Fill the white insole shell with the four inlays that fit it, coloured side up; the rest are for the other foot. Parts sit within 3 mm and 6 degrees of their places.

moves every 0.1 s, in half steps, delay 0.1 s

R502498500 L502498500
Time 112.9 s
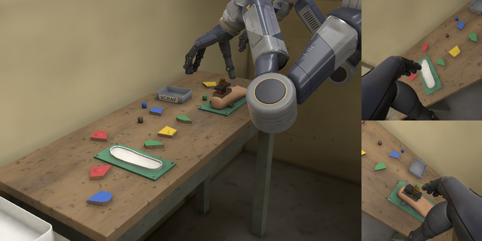C525 R566596599500600500415500553096t515488623i521606624m504606625r487607622l472604602e632604565 L519584506500600500585500447096t515512623i521394624m504394625r487393622l472396602e543574425

B502501500
B507502500
L502500500 B515504499
R498502500 B523505498
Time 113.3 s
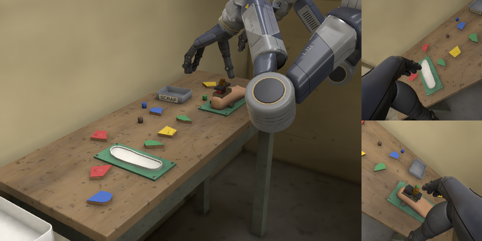C525 R564595600500600500415500553096t515488623i521606624m504606625r487607622l472604602e629604566 L517584506500600500585500447096t515512623i521394624m504394625r487393622l472396602e540574426

B530507498
R496502502 B537509498
B542511497
B546512497
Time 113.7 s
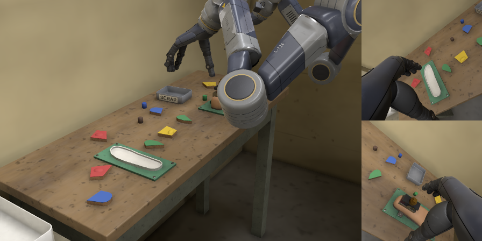C525 R551596605500600500416500554096t515488623i521606624m504606625r487607622l472604602e619604569 L504584512500600500584500446096t515512623i521394624m504394625r487393622l472396602e529574430

B550512497
B553513497
B555513497
B556513497
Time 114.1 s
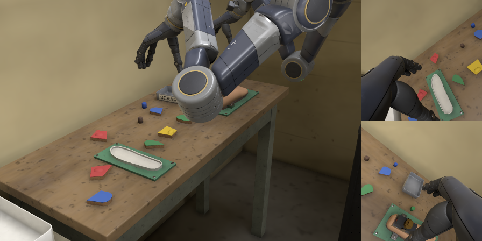C525 R531596613500600500416500555096t515488623i521606624m504606625r487607622l472604602e599604577 L483584520500600500584500445096t515512623i521394624m504394625r487393622l472396602e508574438

B556513496
B554514496
B551513497
B548512497
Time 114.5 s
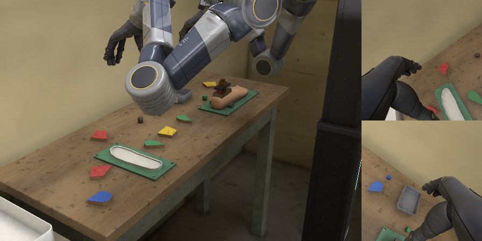C525 R508596622500600500417500556096t515488623i521606624m504606625r487607622l472604602e576604585 L459585530500600500583500444096t515512623i521394624m504394625r487393622l472396602e483574447

B544511497
B538510498
B532508498
B526506498
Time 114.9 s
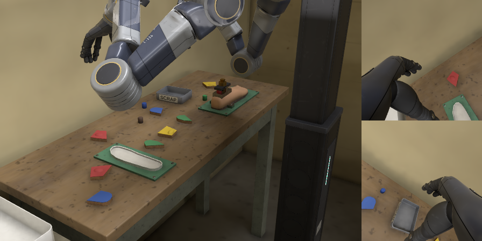C525 R491596629500600500417500556096t515488623i521606624m504606625r487607622l472604602e558604592 L441585537501600500583500444096t515512623i521394624m504394625r487393622l472396602e464574455

B519504499
B512503500
hold
hold
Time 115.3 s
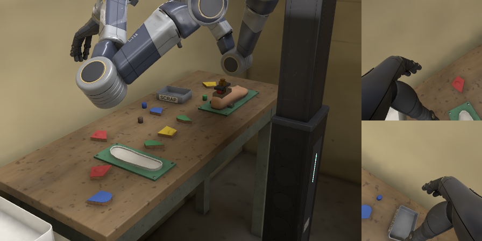C525 R484596632500600500417500556096t515488623i521606624m504606625r487607622l472604602e549604595 L434585540501600500583500444096t515512623i521394624m504394625r487393622l472396602e455574458

B500500500
hold
Li501500500r500511501l500502501
Li502500500m501500500r500542494l502524507
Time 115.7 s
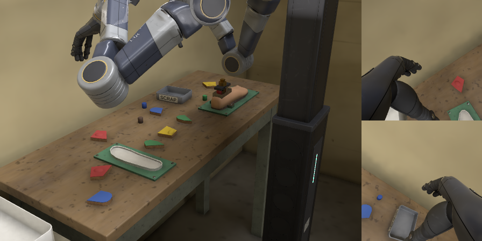C525 R485596632500600500417500556096t515488623i521606624m504606625r487607622l472604602e549604595 L435584540500600500583500444096t515512623i521394624m504394625r487393622l472396602e455574459

Lm502500500r502564467l506554496
Li502500500r503552448l507562468
Lr502523454l504539454
Lr501503475l502512463
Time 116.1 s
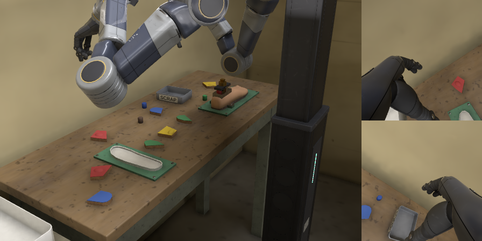C525 R484596632500600500417500556096t515488623i521606624m504606625r487607622l472604602e549604595 L435584540500600500583500444096t515512623i524395624m506394625r490460575l478462577e455574459

Ll500499483
hold
Lr500500499
Ri501500500r500489501l500498501 Lr500500499l501500499
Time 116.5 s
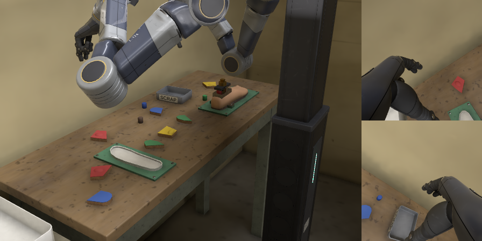C525 R484596632500600500417500556096t515488623i521606624m504606625r487607622l472604602e549604595 L434584540500600500583500444096t515512623i524395624m506394625r490460567l478461561e455574459

Ri502500500m501500500r500458494l502476507
Rm502500500r502436467l506446496
Ri502500500m502500500r503448447l507438468
Rr502475456l504462454
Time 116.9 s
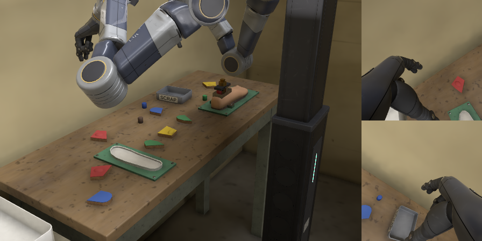C525 R484596632500600500417500556096t515488623i523605624m505606625r488551604l476564606e549604595 L435584540500600500583500444096t515512623i524395624m506394625r490460566l479461560e455574459

Rl502488462
Rl500500484
Rt500501500i500499500m500499500r500501495l501500494 Lt500499500i500501500m500501500
R512508510500506500500t500509501i500488501m500491500 L514508508500510500500t500491501i500512501m500509500
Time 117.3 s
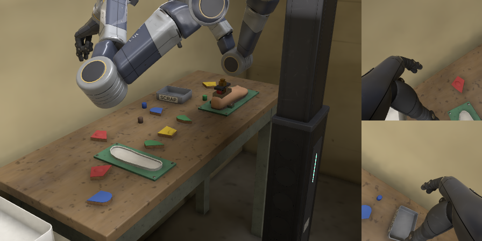C525 R484596632500600500417500556096t515488623i524605624m506606625r490539570l478539561e549604595 L435584540500600500583500444096t515512623i524395624m506394625r490460566l479461560e455574459

R527524525500512500500t500511501i500485501m500488500 L530524521500526500500t500489501i500515501m500512500
R541542543500522500500t500515501i500487500m500488500 L549544537500542500500t500485501i500513500m500512500
R555556559500530500500t500513500i500496500m500488500 L563560551500556500500t500488500i500511500m500512500
R564566569500534500500t500506500i500495500m500495500 L573570558500566500500t500488500i500512500m500512500e522528502
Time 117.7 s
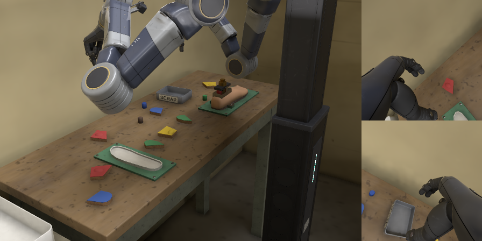C525 R490602639500600500425500566075t515501624i524590625m506594625r490540567l479539559e553606593 L442592546501600500567499426075t515498624i524410625m506406625r490460566l479461560e458578459

R568570574500538500500t500505500i500496500m500495500 L579574562500572500500t500488500i500506500m500512500e514520508
R570572576502538500500t500504500i500499500m500499500 L581576564502574500500t500494500i500505500m500506500e506518518
R570574576502538500500t500508500i500499500m500497500r500501498l500500499 L579578564502574500500t500496500i500503500m500505500
R568574574500538500500t500502500i500498500m500499500r500500499l500500501 L579578564502574500500t500501500i500501500m500501500
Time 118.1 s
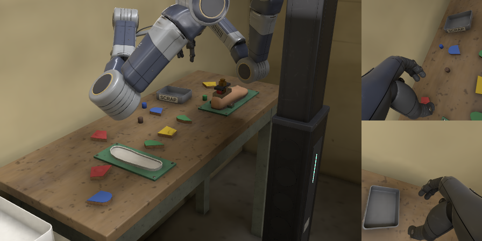C525 R505618655500600500446501584064t515509624i524587625m506588625r490540566l479539559e562609586 L458608560500600499519499402053t515487624i524419625m506419625r490460566l479461560e461583461

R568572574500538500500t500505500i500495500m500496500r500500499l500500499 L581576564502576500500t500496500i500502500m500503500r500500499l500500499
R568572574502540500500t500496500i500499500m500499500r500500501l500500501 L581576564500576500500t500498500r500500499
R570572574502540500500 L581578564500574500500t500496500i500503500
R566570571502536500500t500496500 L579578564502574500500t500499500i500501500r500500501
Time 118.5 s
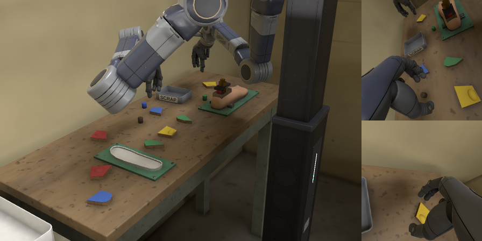C525 R521636674500600499477501597060t515510624i524585625m506585625r490540566l479539560e564609584 L478627576500600499458499409048t515484624i524422625m506422625r490460565l479461559e456584478

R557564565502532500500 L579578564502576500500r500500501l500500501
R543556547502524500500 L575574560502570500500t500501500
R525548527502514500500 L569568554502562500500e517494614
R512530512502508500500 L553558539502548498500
